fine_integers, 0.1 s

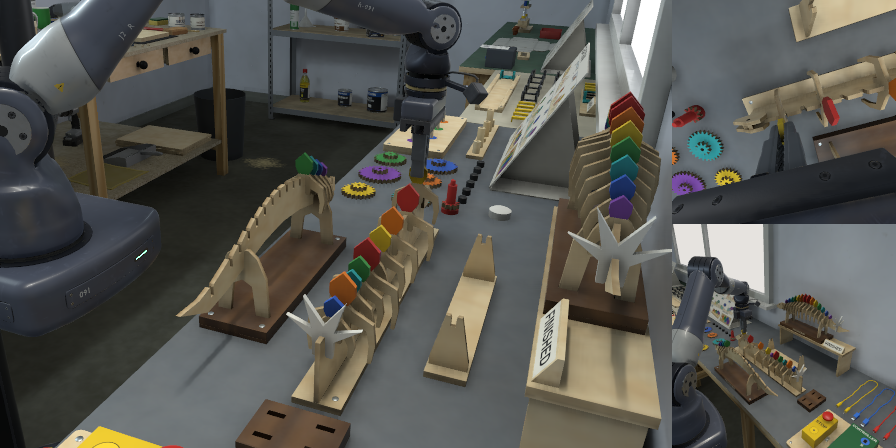R 516 370 146, 0 0 -100, 0 -100 0, 5. Base. Camera 721 -600 491, -30 86 -42, 94 35 4
51625,37008,14631,31393,66,46,472,0,0,0

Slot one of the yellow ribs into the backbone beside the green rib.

51214,36619,19112,31394,64,19,0,5,12,-1
